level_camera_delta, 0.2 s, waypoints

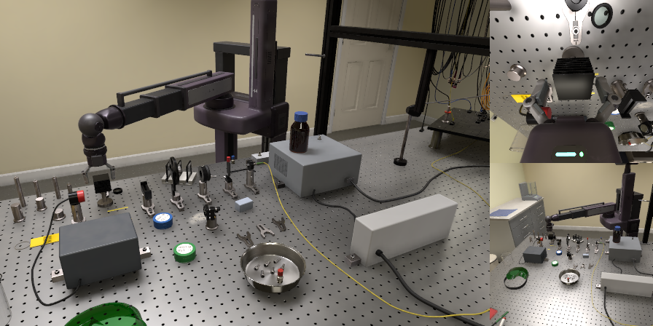R -475 540 1051, -1 100 0, 90 1 43, 69. Camera 630, 1 41 91, 100 -1 0

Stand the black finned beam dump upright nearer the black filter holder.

R500500500499500500499
